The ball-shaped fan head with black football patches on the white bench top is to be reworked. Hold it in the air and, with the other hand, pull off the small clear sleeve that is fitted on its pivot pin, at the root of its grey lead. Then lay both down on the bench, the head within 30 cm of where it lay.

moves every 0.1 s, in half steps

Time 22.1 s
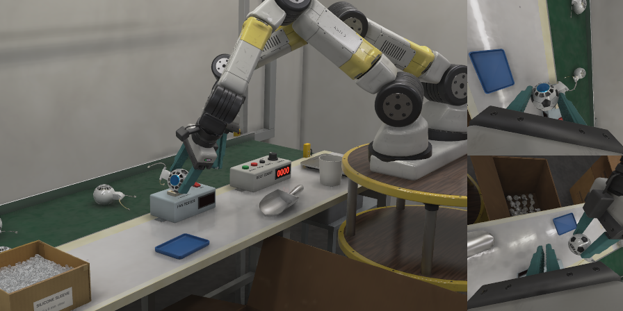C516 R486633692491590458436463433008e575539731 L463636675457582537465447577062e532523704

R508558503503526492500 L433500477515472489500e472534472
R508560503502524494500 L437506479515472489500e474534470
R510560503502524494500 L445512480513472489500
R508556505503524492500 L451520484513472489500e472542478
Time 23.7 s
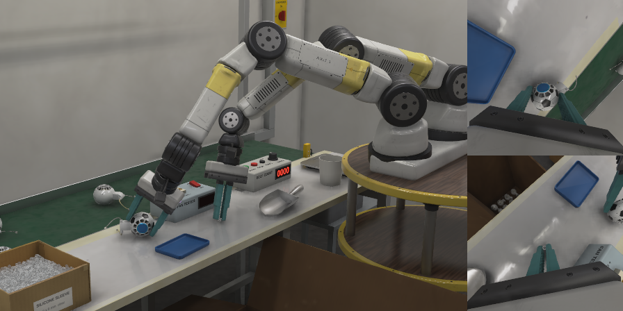C516 R489670694486594469406478476008e571555722 L439665668458583536416449518062e517550688

R504500500500502500500 L502498498
hold
hold
R502500500500500500514 L502498500500500500512
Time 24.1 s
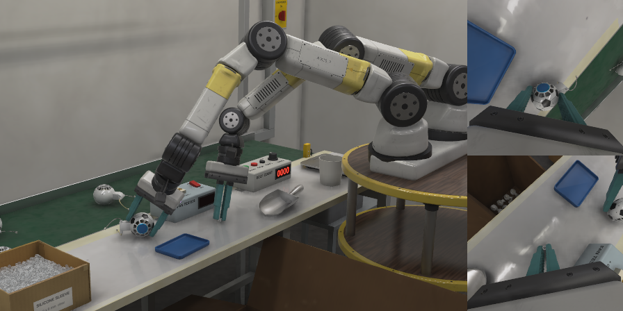C516 R489670694486594469405478476008e571555721 L439665667458583536416449518062e517550688

hold
hold
hold
hold
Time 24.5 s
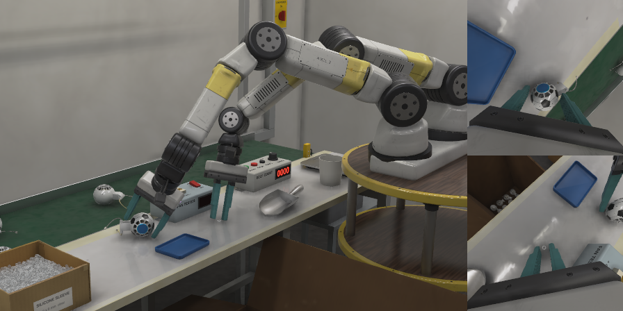C516 R488670694485594469405477476021e571556721 L439665667458583536416449518074e517550688

hold
R508494503 L508490499
R509478509 L515476493
R509456513 L521460485
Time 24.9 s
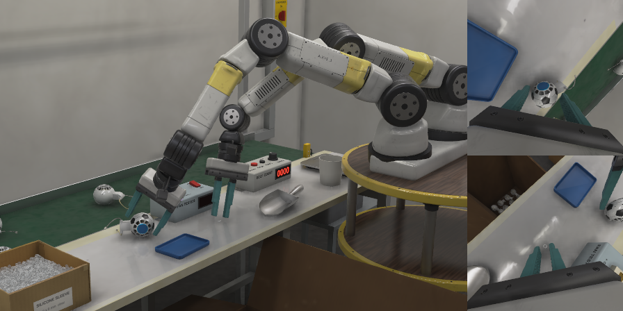C516 R489667695486594469405478476022e572553722 L441662666458583536416449518074e518548688

R511440519 L526446480
R511430519 L528436478
R509428517 L525434482
R507432513 L521438485
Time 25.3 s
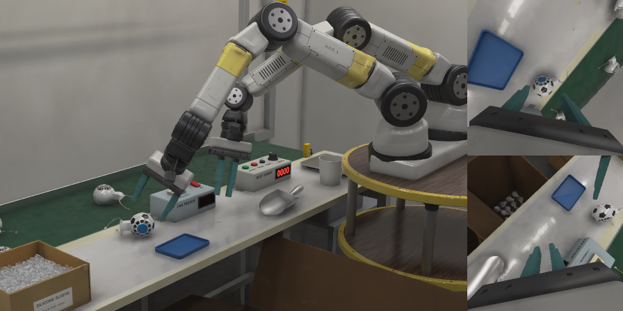C516 R491652699485594469405477477022e576543724 L446648662457583536416449518074e523538686

R507440511 L517442487
R505448508 L515450491
R506458506 L513460493
R506470506 L508472495
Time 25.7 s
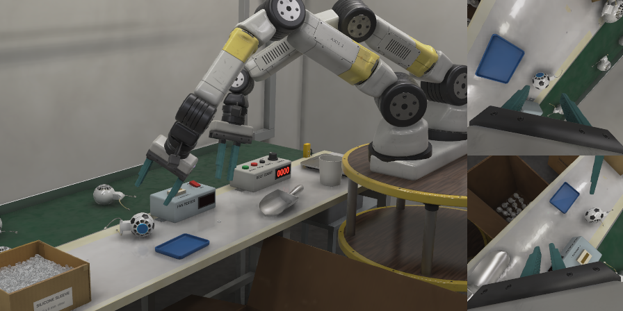C516 R492642700486594469405478476022e579536725 L448639660458583536416449518074e527531686

L504486498
hold
hold
R502498500
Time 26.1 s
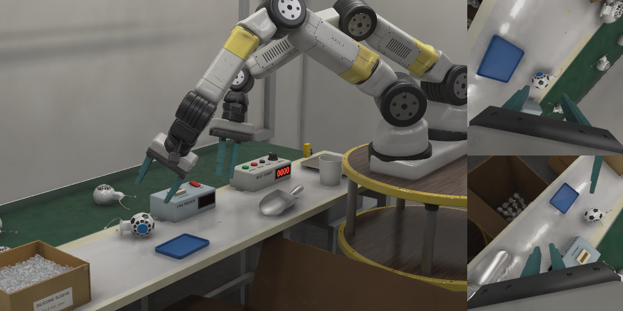C516 R492641701486594469405478476022e580535725 L448638660458583536416449518074e528530686

hold
hold
hold
hold
